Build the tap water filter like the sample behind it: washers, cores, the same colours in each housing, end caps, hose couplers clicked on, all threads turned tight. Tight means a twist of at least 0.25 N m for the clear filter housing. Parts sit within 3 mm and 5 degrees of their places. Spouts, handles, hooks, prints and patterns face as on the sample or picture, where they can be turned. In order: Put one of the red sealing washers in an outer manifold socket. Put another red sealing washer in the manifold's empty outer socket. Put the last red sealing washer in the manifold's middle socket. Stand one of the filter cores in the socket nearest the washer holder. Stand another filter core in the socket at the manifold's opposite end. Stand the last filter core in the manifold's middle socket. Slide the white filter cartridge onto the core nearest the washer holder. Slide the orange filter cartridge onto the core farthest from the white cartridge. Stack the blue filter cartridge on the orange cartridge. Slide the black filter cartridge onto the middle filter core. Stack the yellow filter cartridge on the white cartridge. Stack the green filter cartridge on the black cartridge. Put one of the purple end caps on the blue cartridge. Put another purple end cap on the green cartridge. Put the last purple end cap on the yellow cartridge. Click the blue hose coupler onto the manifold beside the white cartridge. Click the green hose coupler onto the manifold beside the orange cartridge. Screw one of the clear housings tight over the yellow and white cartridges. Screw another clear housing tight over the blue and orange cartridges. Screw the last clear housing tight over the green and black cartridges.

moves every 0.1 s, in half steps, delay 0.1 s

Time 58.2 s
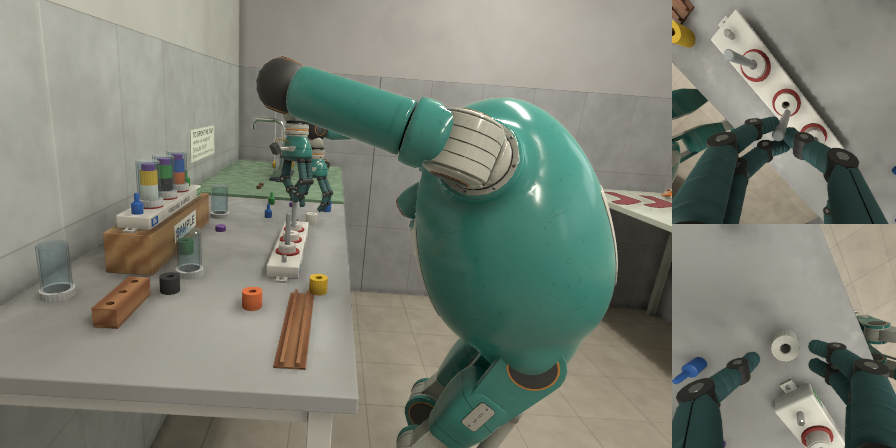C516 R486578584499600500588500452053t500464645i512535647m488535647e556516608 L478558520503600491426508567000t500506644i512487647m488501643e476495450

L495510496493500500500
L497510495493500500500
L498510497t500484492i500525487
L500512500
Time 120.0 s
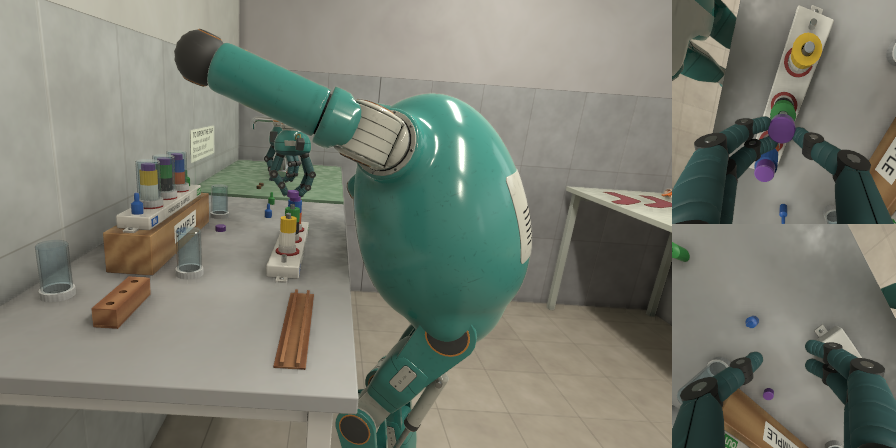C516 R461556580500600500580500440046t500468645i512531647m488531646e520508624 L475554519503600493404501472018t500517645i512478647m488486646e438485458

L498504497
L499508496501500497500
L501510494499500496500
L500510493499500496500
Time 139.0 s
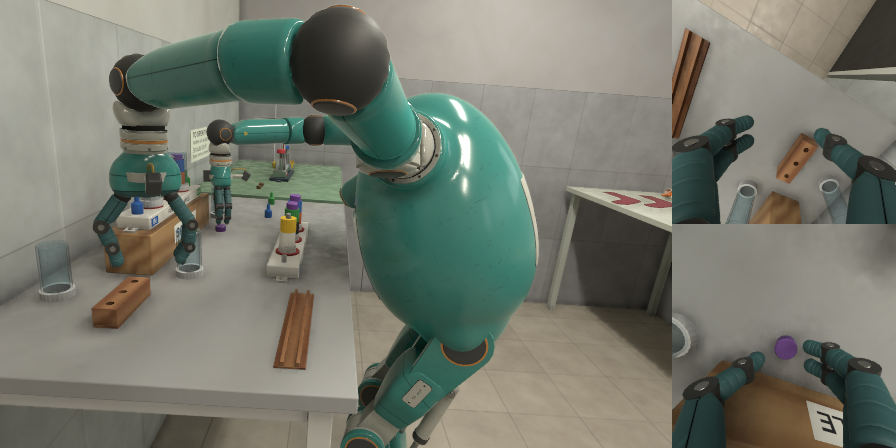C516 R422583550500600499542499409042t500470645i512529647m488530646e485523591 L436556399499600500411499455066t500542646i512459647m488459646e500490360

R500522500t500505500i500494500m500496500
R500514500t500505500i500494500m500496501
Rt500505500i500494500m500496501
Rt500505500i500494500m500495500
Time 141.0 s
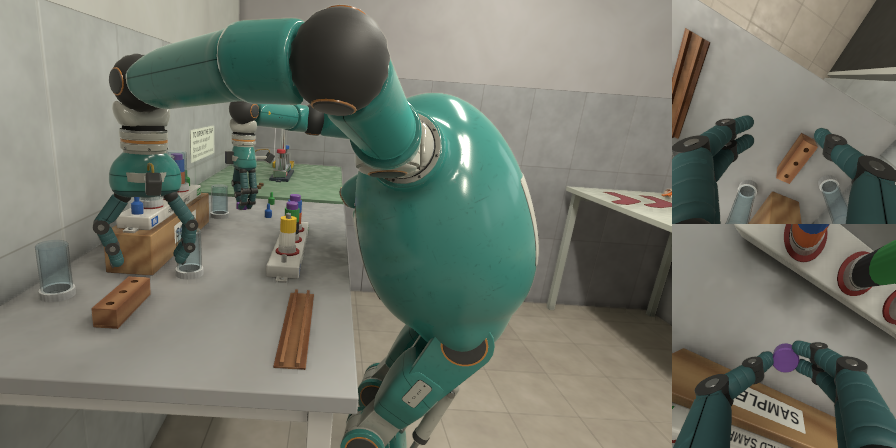C516 R444565526499600500555501416020t500481645i512517647m488519646e483514589 L436556399499600500411500455066t500542646i512459647m488459646e500490360

R563460429500490500500
R563462429500488500500
R566468427499488498500e479472451
R565472428499488498500
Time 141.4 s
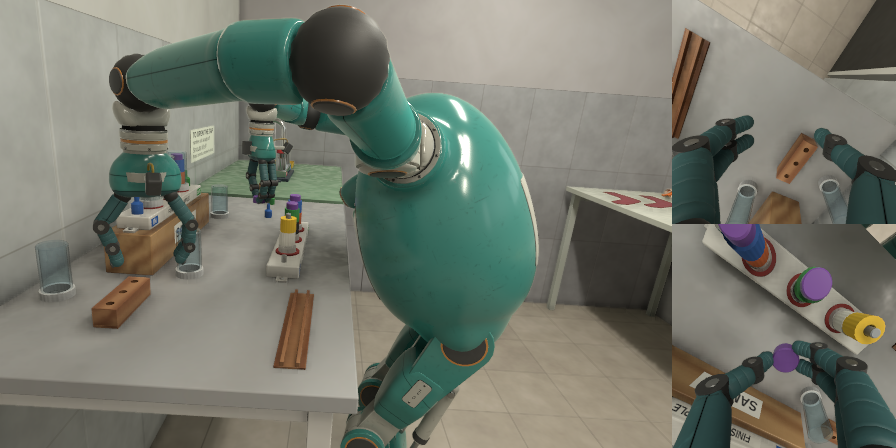C516 R458556511499600500562501421020t500481645i512517647m488519646e479510581 L436556399499600500411500455066t500542646i512459647m488459646e500490360

R559480434500488500500
R555488442500490500500
R538504460499492498500
R522514476499494498500
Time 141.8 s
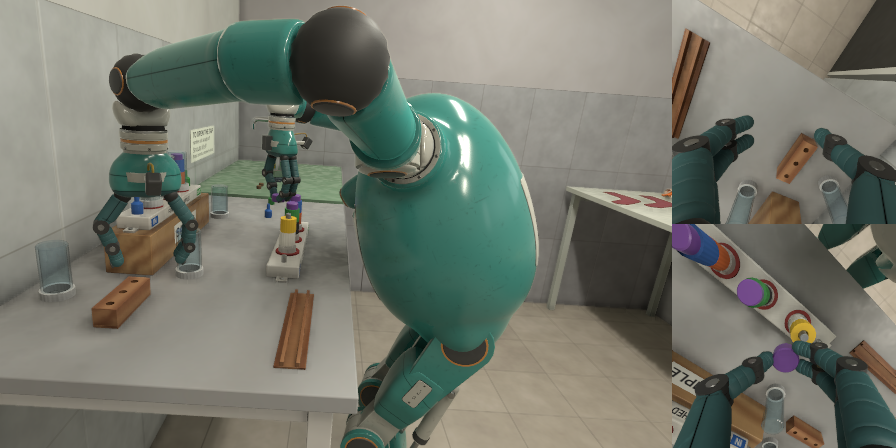C516 R471552496499600500568501427020t500481645i512517647m488519646e475505570 L436556399499600500411500455066t500542646i512459647m488459646e500490360

R509512489
hold
hold
hold
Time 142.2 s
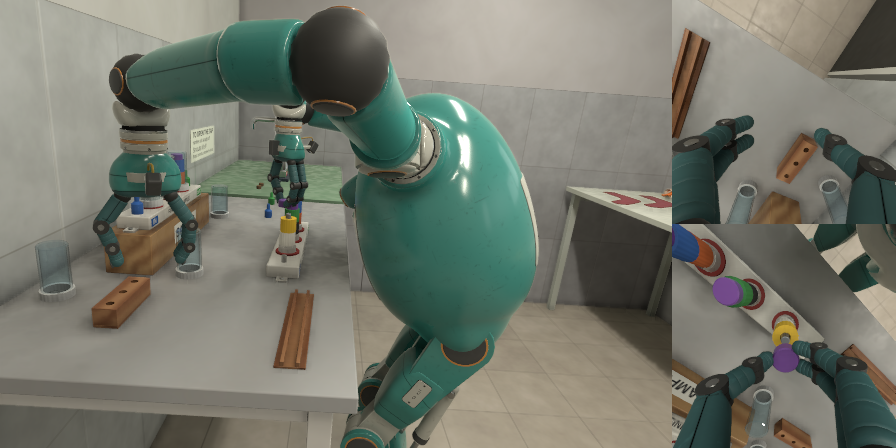C516 R474554493499600500570500429020t500481645i512517647m488519646e474506567 L436556399499600500411500455066t500542646i512459647m488459646e500490360

R499502503
R502506503502500499500
R505510504
R505510504502500496500
R503508505
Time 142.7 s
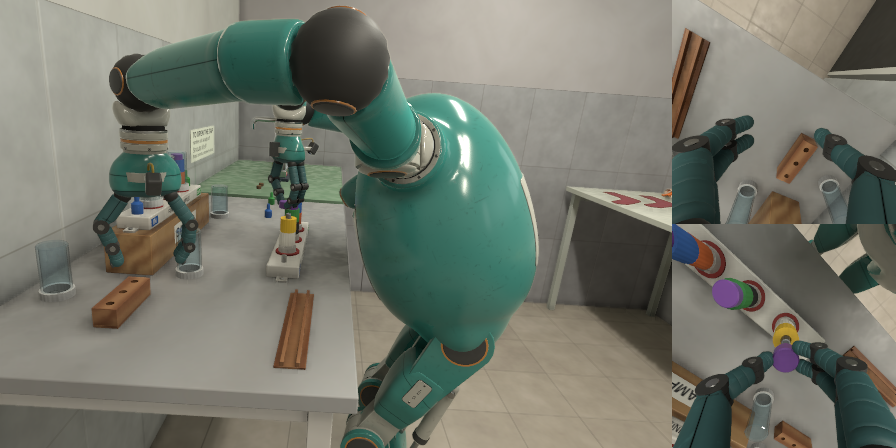C516 R474555494500600501570500429020t500481645i512517647m488519646e474506567 L436556399499600500411500455066t500542646i512459647m488459646e500490360

R503508505502500499500
R505510504502500499500
R504510502
R503510501502500499500
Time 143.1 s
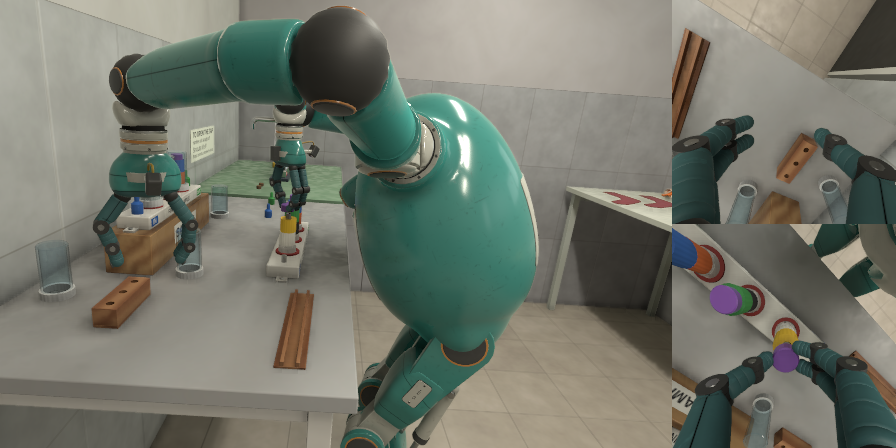C516 R475557495502600502570500428020t500481645i512517647m488519646e474508567 L436556399499600500411500455066t500542646i512459647m488459646e500490360

R500512500
R500512500
R501512502
R501514502t500519492i500484494m500485494
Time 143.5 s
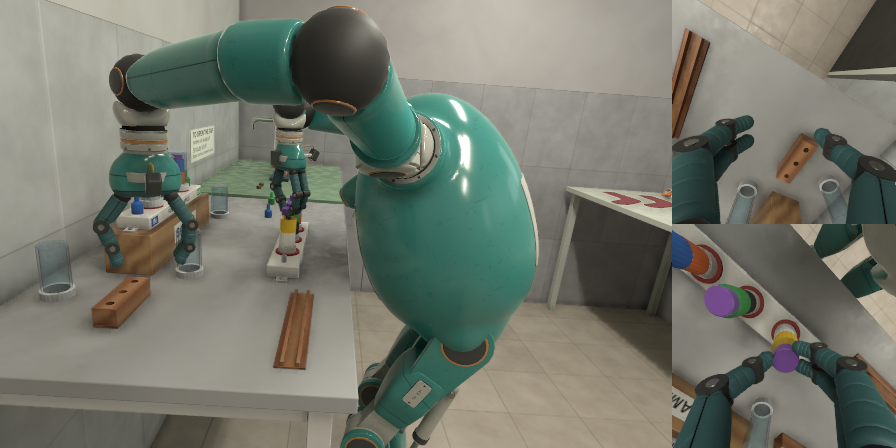C516 R475559495502600502570500428020t500481645i512517646m488519646e474509567 L436556399499600500411499455066t500542646i512459647m488459646e500490360

R501516502t500522490i500482493m500483493
R500516500t500524489i500480493m500482493
R500516500t500525488i500480492m500481493
R500516500
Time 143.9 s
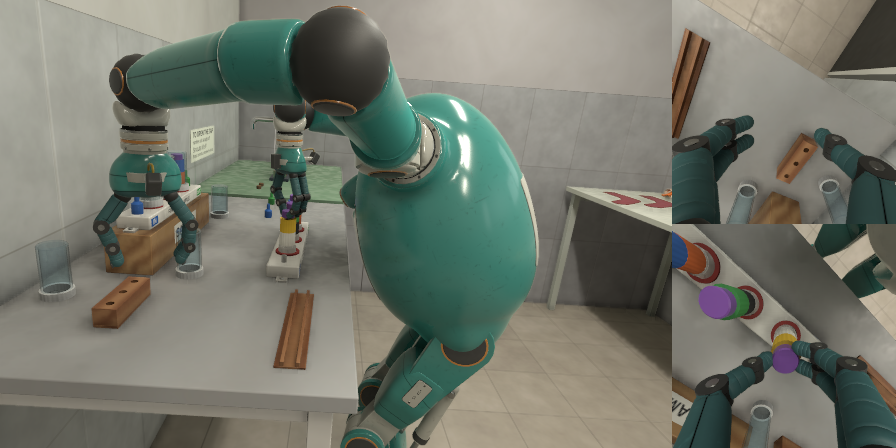C516 R476561495502600502570500428019t500481645i512516646m488519646e474510567 L436556399499600500411500455066t500542646i512459647m488459646e500490360

R501520502
R501524502
R498500501
hold
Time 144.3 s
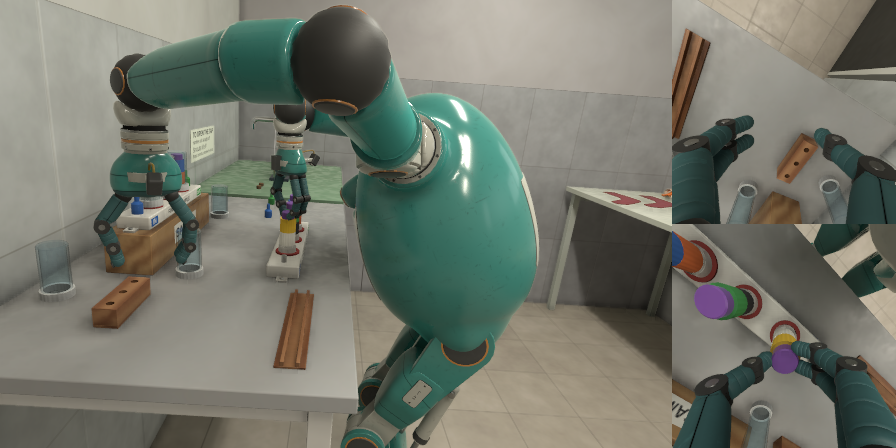C516 R476562495502600502570500428019t500481645i512515645m488518645e474511568 L436556399499600500411499455066t500542646i512459647m488459646e500490360

hold
Ri500479492
hold
hold
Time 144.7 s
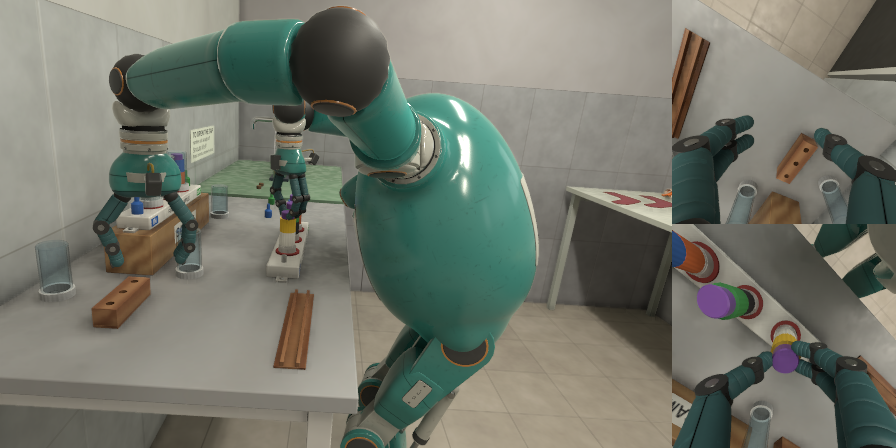C516 R476561495502600502570500428019t500481645i512516646m488518646e474510567 L436556399499600500411500455066t500542646i512459647m488459646e500490360

R501500502t500515495i500488496m500489497
Rt500501500i500499500m500499500
R500498500t500499500i500501500m500501500
R500494500t500498500i500503500m500502500
R500484500t500497500i500503500m500503500
R499470506t500493500i500509500m500507500
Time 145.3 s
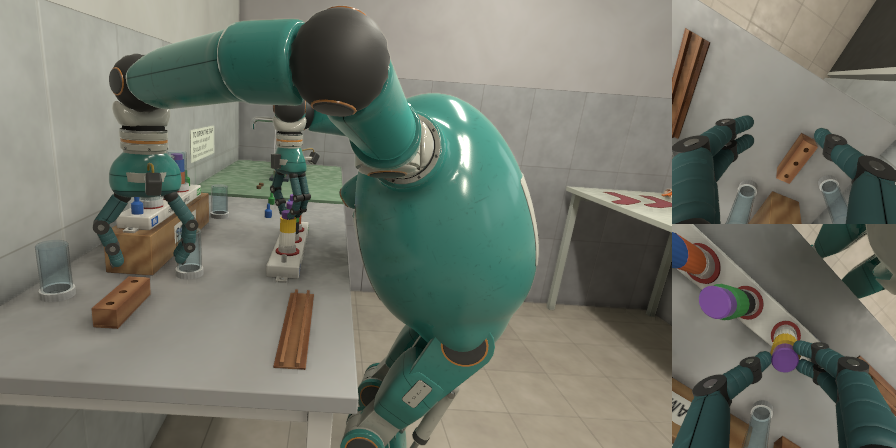C516 R476560495502600503570500429025t500478646i512519647m488521646e474510567 L436556399499600500411500455066t500542646i512459647m488459646e500490360

R495456521t500492500i500511500m500509500
R489448541m500506500
R483454567m500503500e527462566
R477468588498500501500m500501500e540462584
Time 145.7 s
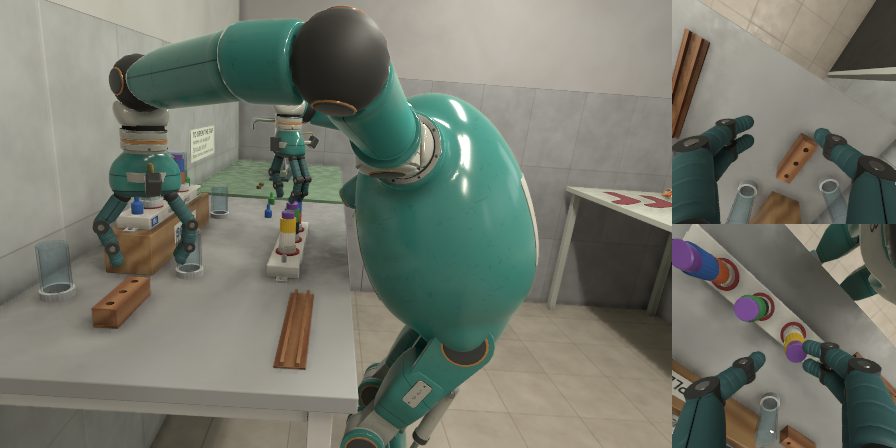C516 R474551501502600502570500429041t500470646i512529647m488529646e475505572 L436556399499600500411500455066t500542646i512459647m488459646e500490360

R473482600e547478591
R473494603
R473502603
R473510603500500500500
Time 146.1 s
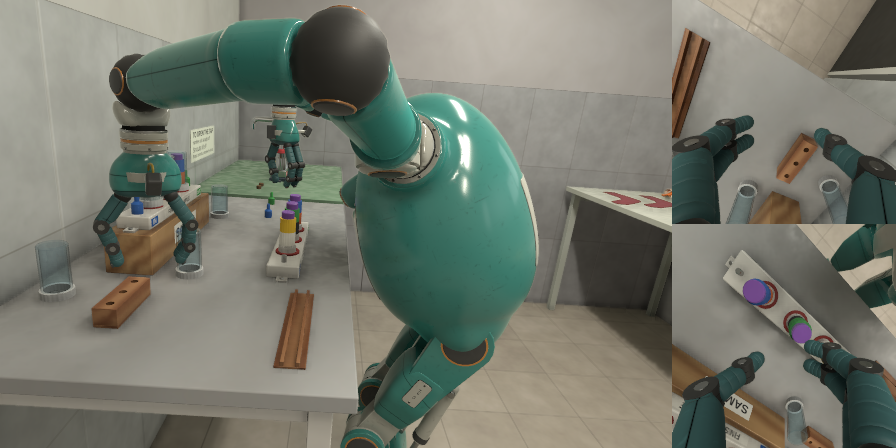C516 R468547522501600501570500429043t500470646i512530647m488529646e485500590 L436556399499600500411500455066t500542646i512459647m488459646e500490360

R474514602
R473518603
R473522600
R473524600
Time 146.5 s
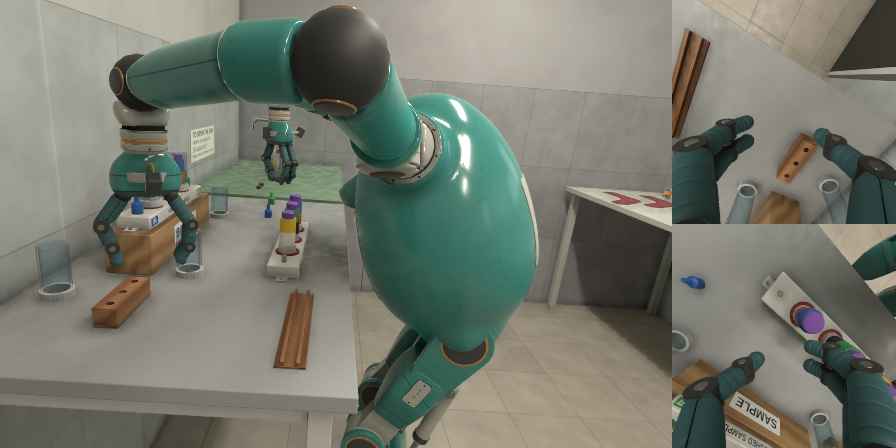C516 R463551545501600501570500429043t500470646i512530647m488529646e497504606 L436556399499600500411500455066t500542646i512459647m488459646e500490360

R475528599499500503500
R475530599
R475534596
R475538596
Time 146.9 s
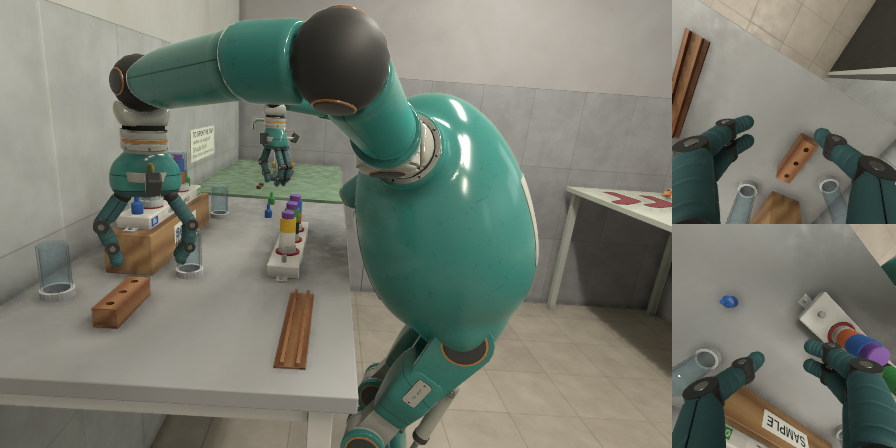C516 R457557566500600500570500429043t500470646i512530647m488529646e509507616 L436556399499600500411499455066t500542646i512459647m488459646e500490360

R475544596
R477548591
R480552581499500503500
R483554567
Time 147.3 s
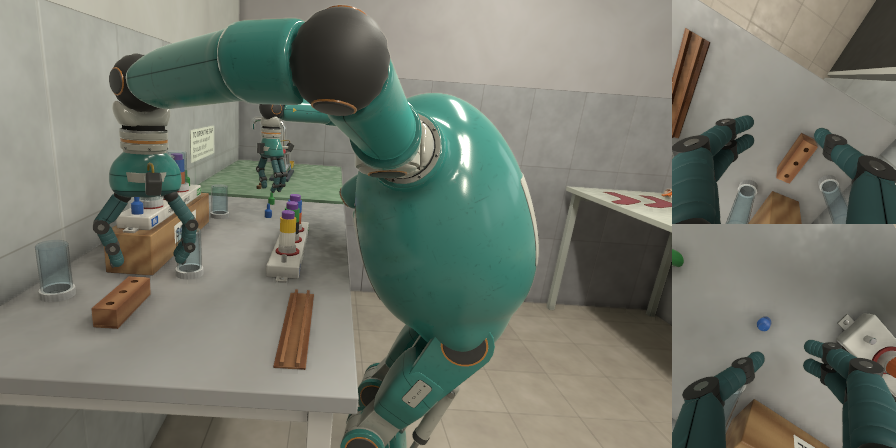C516 R452566586500600500570500429043t500470646i512530647m488529646e516510620 L436556399499600500411499455066t500542646i512459647m488459646e500490360

R489548544
R495538521
R499520506
R499506503
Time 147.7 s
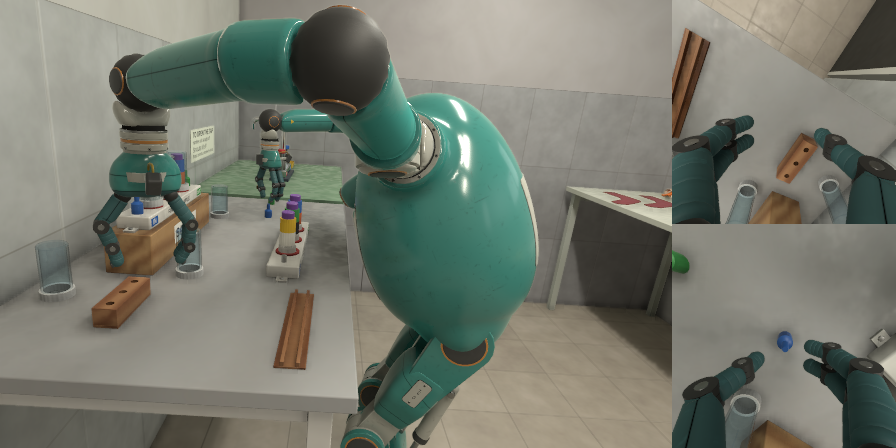C516 R450576594499600500570500429043t500470646i512530647m488529646e519514622 L436556399499600500411499455066t500542646i512459647m488459646e500490360

R500500500
hold
R500504500t500504500i500495500m500496500
R500518500t500505500m500495500
R500534500t500505500i500495500
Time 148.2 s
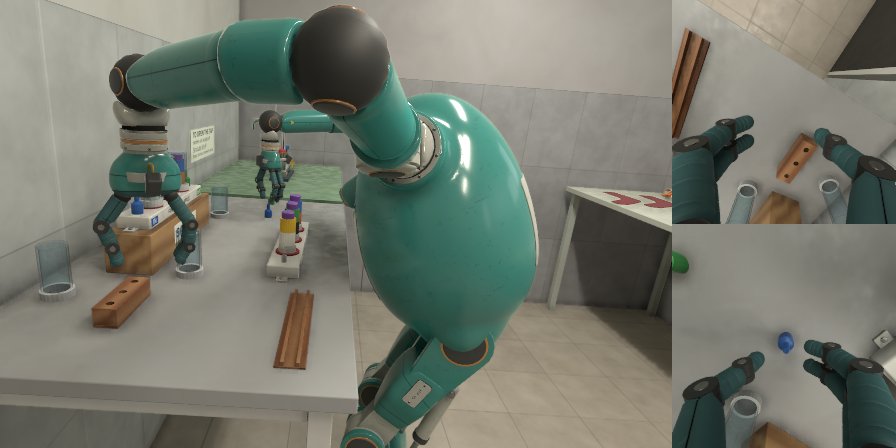C516 R449576594499600500570501428041t500470646i512529647m488529646e519515622 L436556399499600500411499455066t500542646i512459647m488459646e500490360

R500544500t500505500i500495500m500495500
R499546498t500505500i500495500m500496500
R501536497t500505500i500495500m500495500
R502520499t500505500i500495500m500496500
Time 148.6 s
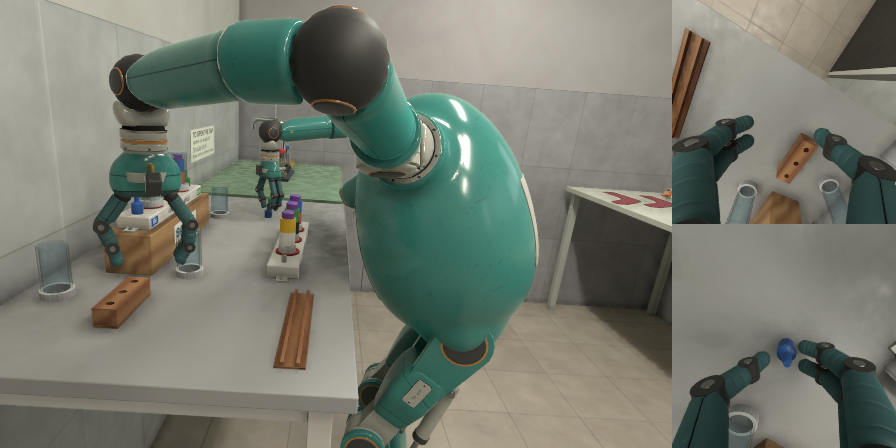C516 R449583594499600500570501428030t500476646i512524647m488523646e518519622 L436556399499600500411500455066t500542646i512459647m488459646e500490360

Rt500505500i500495500m500496500
R500502500t500505500i500495500m500496500
Rt500505500i500495500m500496500
Rt500501500i500499500m500499500
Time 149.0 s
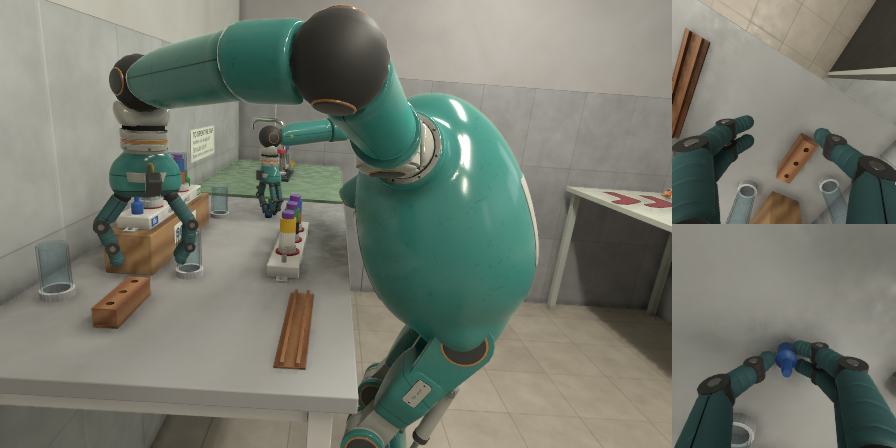C516 R449587594499600500570501428018t500482646i512517647m488518647e518520621 L436556399499600500411499455066t500542646i512459647m488459646e500490360

Rt500515493i500488495m500489496
Rt500529483i500477489m500478490
Rt500538474i500469483m500469484
R500498500t500536476i500470484
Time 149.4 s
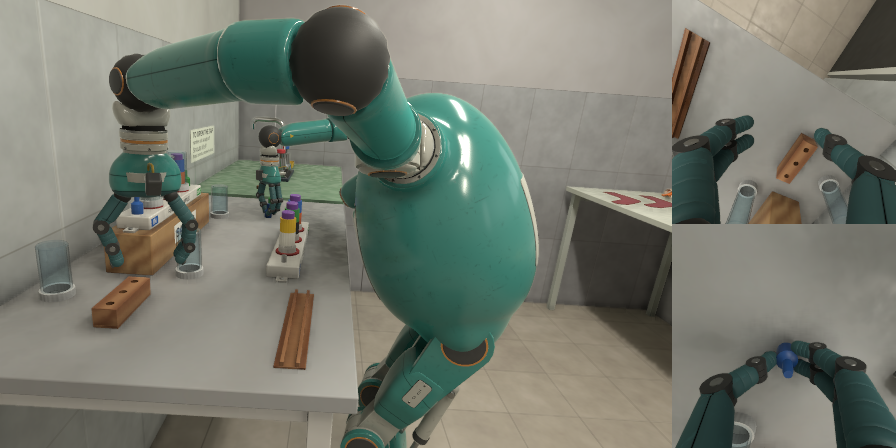C516 R449587594499600500570501428014t500485645i512516646m488517646e518520621 L436556399499600500411500455066t500542646i512459647m488459646e500490360

R498488497m500469484
R493476490t500530482i500474487m500472486
R480468470t500525487i500479491m500476490
R464464447500498500500m500477490
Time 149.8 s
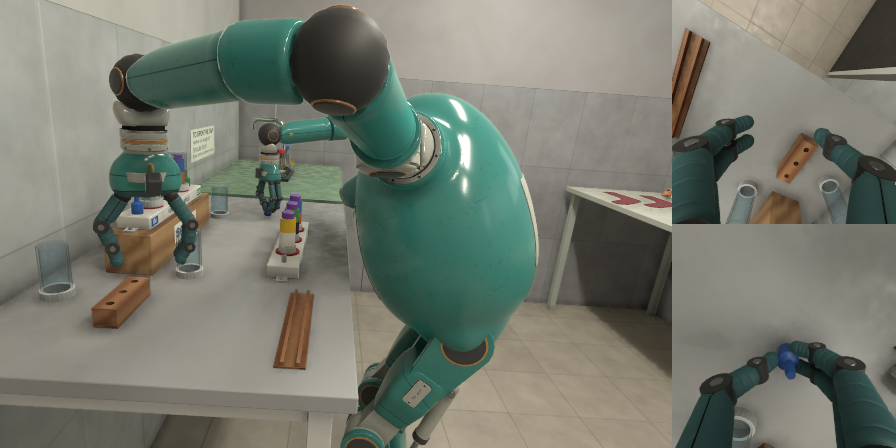C516 R449585593499600500570501428012t500487644i512514646m488517646e518519621 L436556399499600500411499455066t500542646i512459647m488459646e500490360

R457462425499496498500
R455464412500496500500
R460466404500496500500
R465468401500496500500
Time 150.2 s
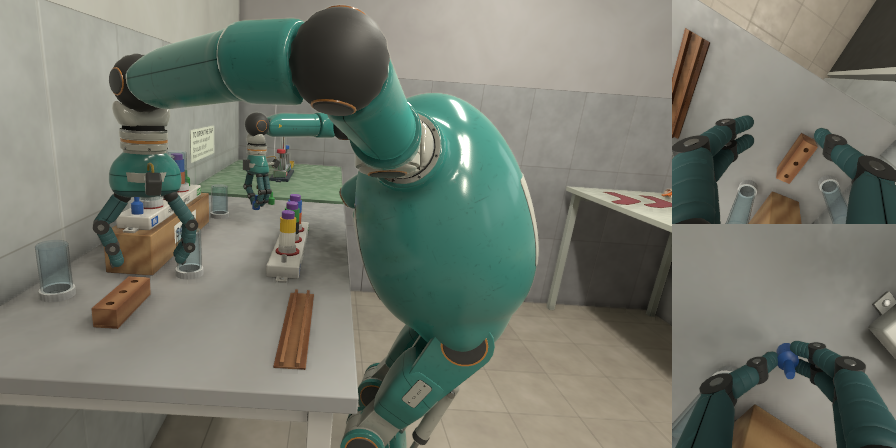C516 R441577578500600500571500430012t500486644i512515646m488517646e506519614 L436556399499600500411499455066t500542646i512459647m488459646e500490360

R470470398500496500500
R477472397500496500500
R486474396
R493474394498496501500
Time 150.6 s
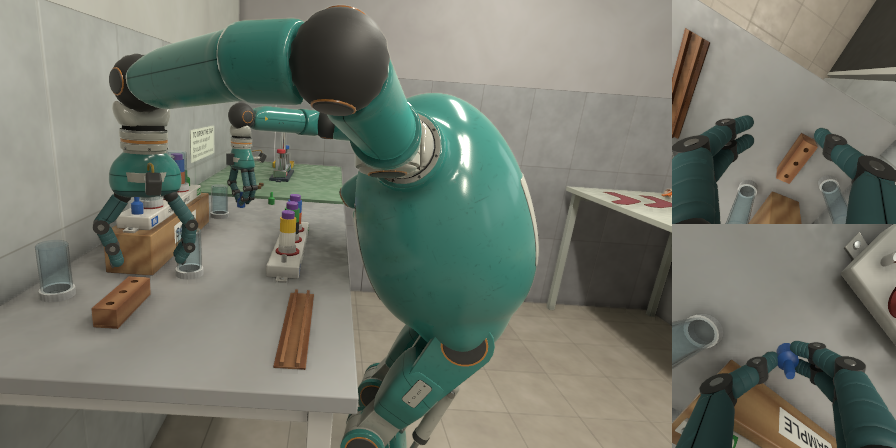C516 R434570557500600500573500432012t500486644i512515646m488517646e493518603 L436556399499600500411499455066t500542646i512459647m488459646e500490360

R502476395
R508476393500496500500
R518480394500496500500
R526482396500496500500
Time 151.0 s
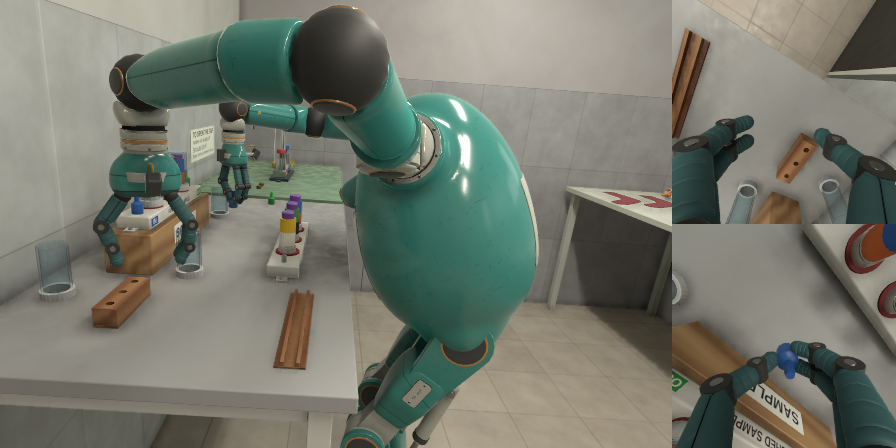C516 R434565534500600500575500434012t500486644i512515646m488517646e483516589 L436556399499600500411499455066t500542646i512459647m488459646e500490360

R534484400500496500500
R542486402500496500500t500524487m500476489
R551492403500496500500
R556494407497496499500e481490443
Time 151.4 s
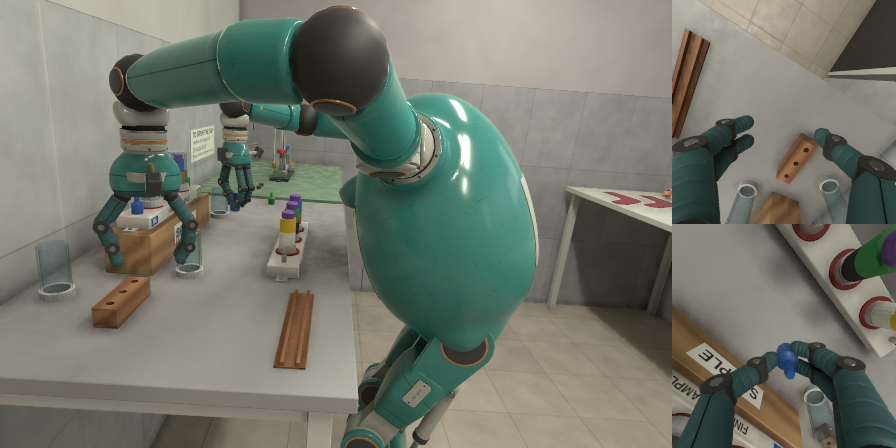C516 R440562514500600500577500436012t500486644i512515646m488517646e477514576 L436556399499600500411499455066t500542646i512459647m488459646e500490360

R563498412497496499500
R571502416
R574508424500496500500
R577516429
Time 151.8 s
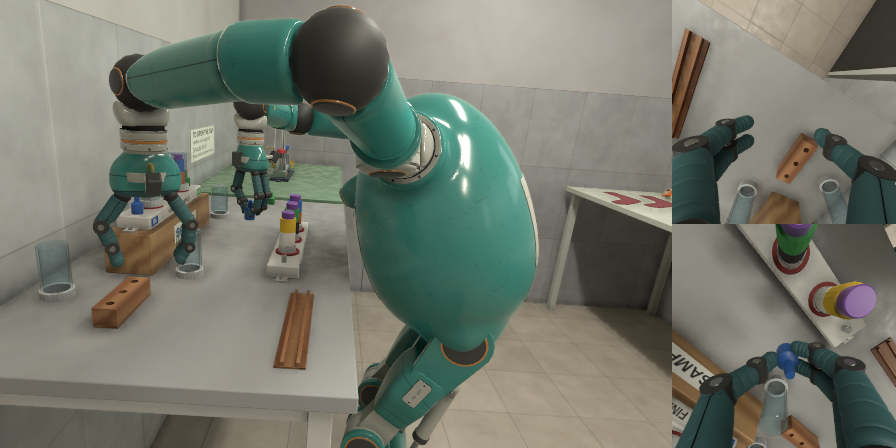C516 R455561492499600499579500438012t500486644i512515646m488517646e473513564 L436556399499600500411500455066t500542646i512459647m488459646e500490360

R574528438499496498500
R567538450499496498500
R548540468
R526538485500498500500
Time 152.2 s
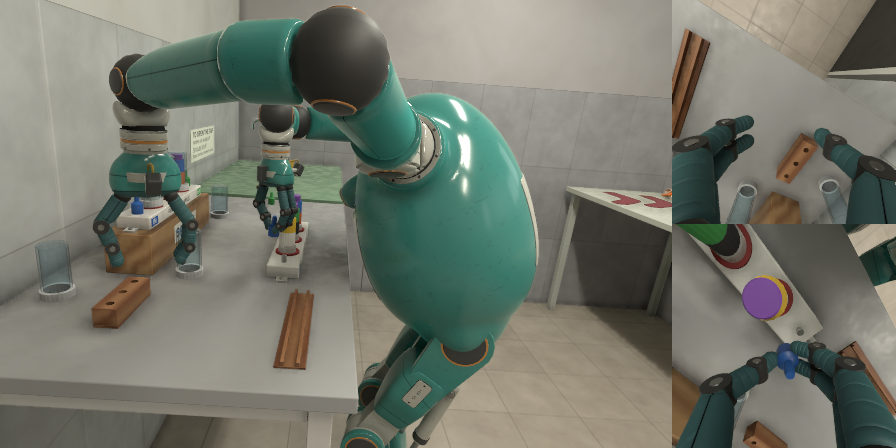C516 R469566480500600500580500440012t500486644i512515646m488517646e472516553 L436556399499600500411500455066t500542646i512459647m488459646e500490360

R509522496
hold
hold
hold
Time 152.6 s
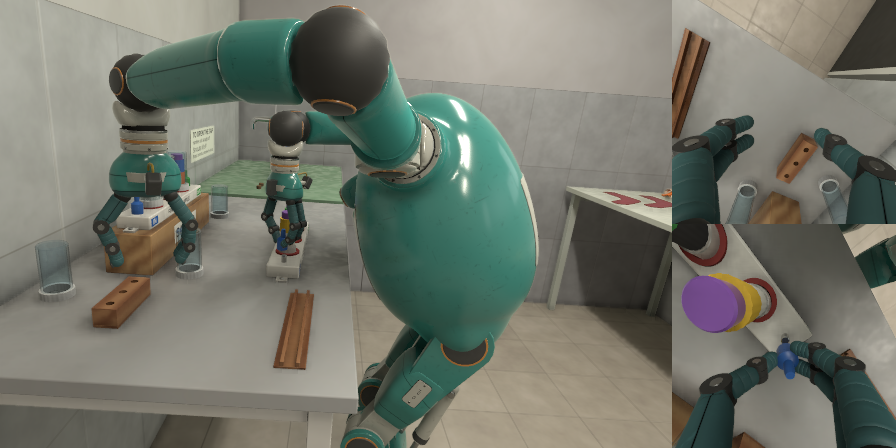C516 R474572477500600500581500441012t500486644i512515646m488517646e472519551 L436556399499600500411499455066t500542646i512459647m488459646e500490360

R499504503499500498500
R501508504496500498500
R502510506495500496500
R503510508495500496500
R503510508495500496500
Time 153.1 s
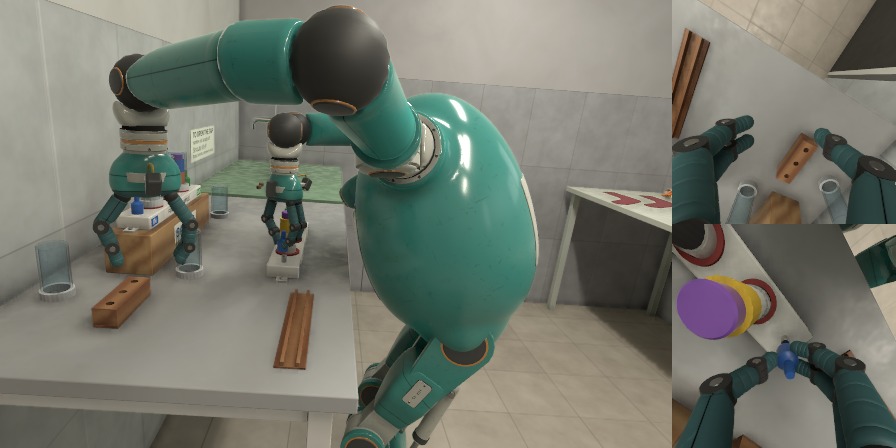C516 R474573478501600498581497441012t500486644i512515646m488517646e472521553 L436556399499600500411500455066t500542646i512459647m488459646e500490360

R502510506495500496500
R502510503
R501510502
R501510502
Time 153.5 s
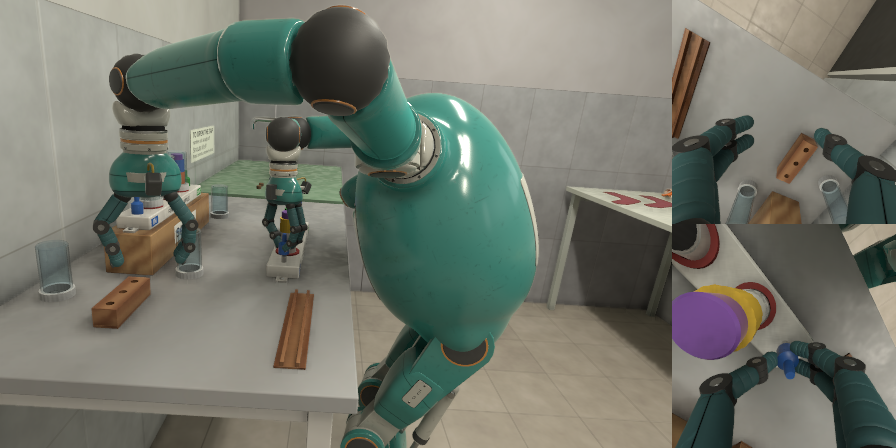C516 R475575479504600494581494441012t500486644i512515646m488517646e472523556 L436556399499600500411500455066t500542646i512459647m488459646e500490360

R500512500
R500512500t500524488m500476488
R500512500
R500512500
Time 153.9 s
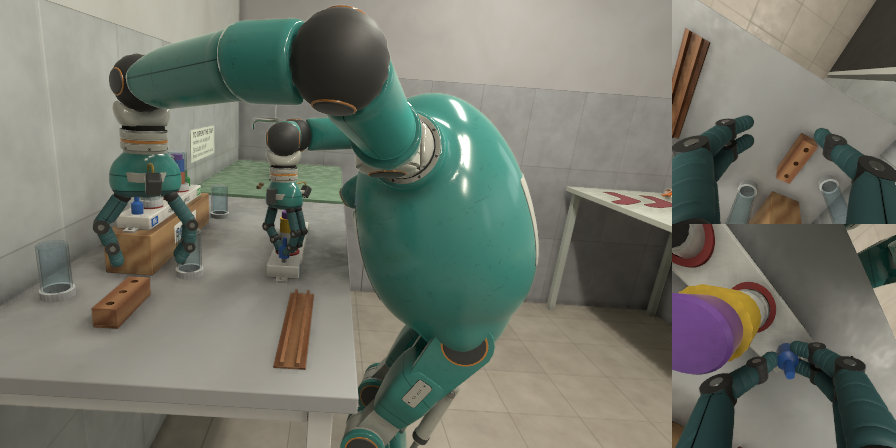C516 R475578479504600494581494441012t500486644i512515646m488517646e472525556 L436556399499600500411499455066t500542646i512459647m488459646e500490360

R500512500
R500510500
R500510500
R500514500t500526486i500478490m500475488
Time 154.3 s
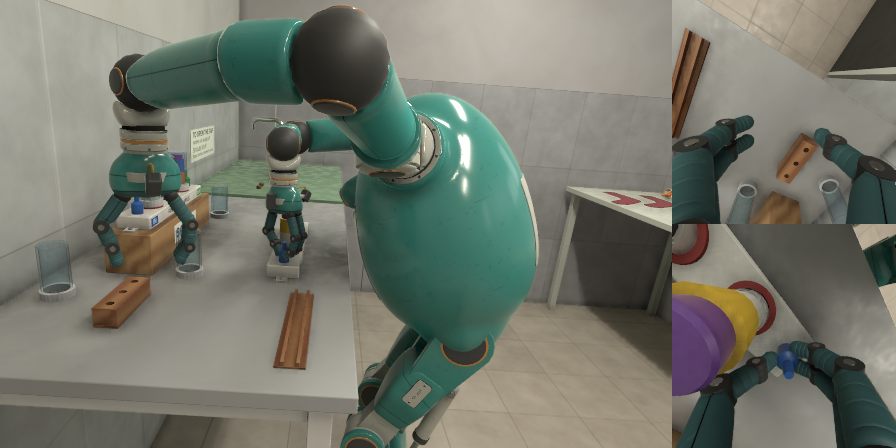C516 R475580479504600494581494441012t500486644i512514646m488516646e473526556 L436556399499600500411499455066t500542646i512459647m488459646e500490360

R500518500t500530483i500475488m500472486
R500520500t500533480i500473486m500470484
R500524500t500535477i500471485m500471486
R498528501t500535477
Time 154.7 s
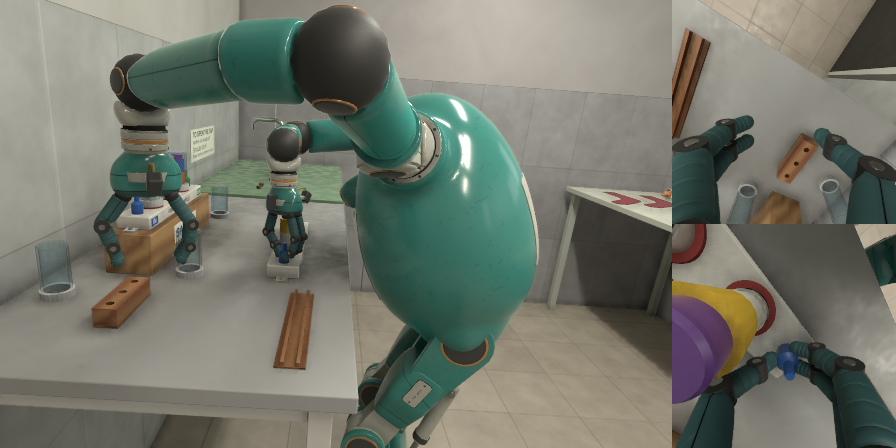C516 R475581479503600494581494442012t500486644i512514646m488516645e473526556 L436556399499600500411499455066t500542646i512459647m488459646e500490360

R500532500
R500536500
R500540500
R500538500
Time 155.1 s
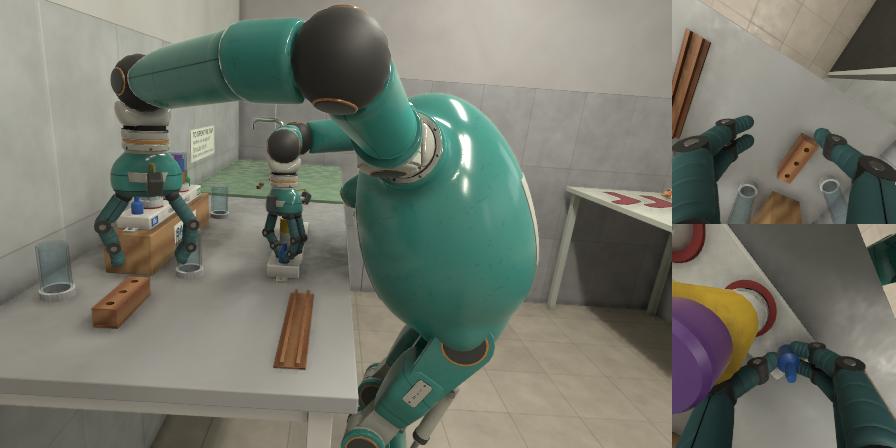C516 R475581479503600494581494442011t500487643i512514645m488517645e473527557 L436556399499600500411499455066t500542646i512459647m488459646e499490360

R499500498 L497502499
hold
hold
hold
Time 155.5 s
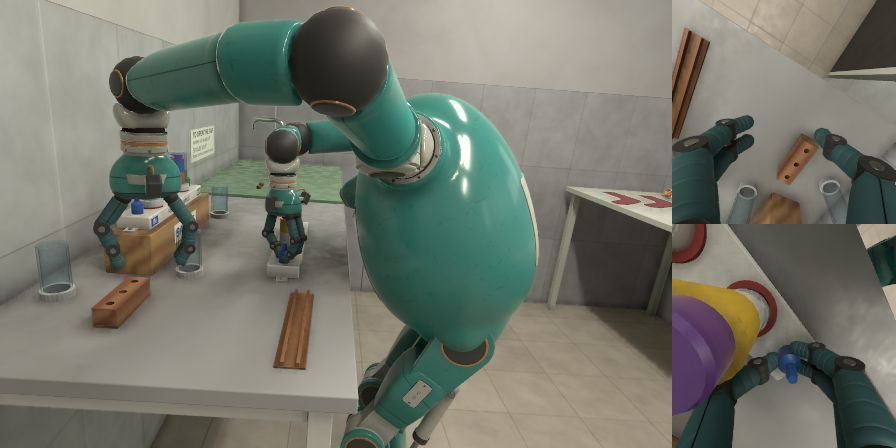C516 R475582479505600495581493442011t500488643i512514646m488518646e473527557 L435556399500600500411500455066t500542646i512459647m488459646e499490360

R501504497498500501500
hold
R501502497
R501498497
